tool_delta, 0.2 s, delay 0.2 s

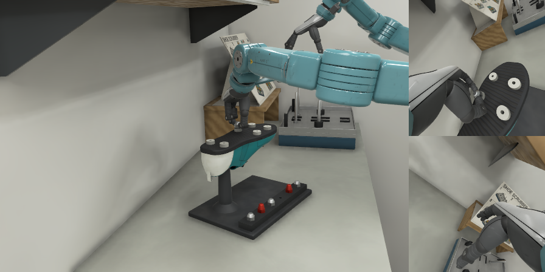R 335 117 1321, 0 100 0, -88 0 48, 96, tips 15 -12 123, 21 106 124, 4 106 125. L 76 274 998, 0 100 0, 41 0 -91, 6, tips 18 -32 106, 18 -61 107, 7 -43 65. Base. Camera 470, -1 28 96, 100 5 0

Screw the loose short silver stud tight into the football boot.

R500500500 L500499501500500511504t500503501i500497500m500500501 B500500500
